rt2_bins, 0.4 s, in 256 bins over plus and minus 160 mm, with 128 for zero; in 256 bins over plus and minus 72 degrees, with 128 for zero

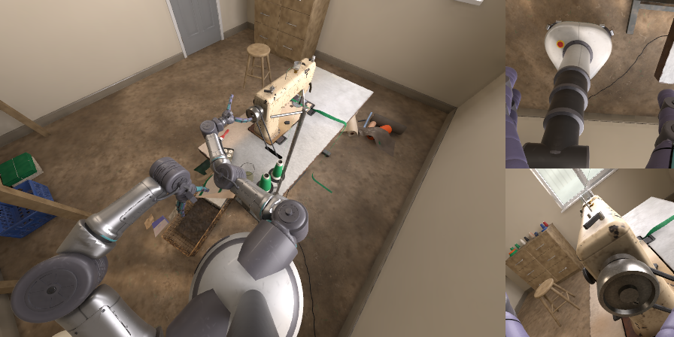R 449 -438 309, -6 -100 6, -86 2 -51, 83, tips 0 -61 90, 8 59 90, -8 59 90. L 271 -51 303, 0 0 -100, 0 -100 0, 83, tips 0 50 96, 8 -49 97, -8 -49 97. Camera 25 -49 799, 34 -36 -87, -73 -68 0

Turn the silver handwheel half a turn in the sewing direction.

0 129 128 101 128 128 128 0 128 128 128 128 128 128 128 128 128 128 128 102 128 128 128 0 128 128 128 128 128 128 128 128 128
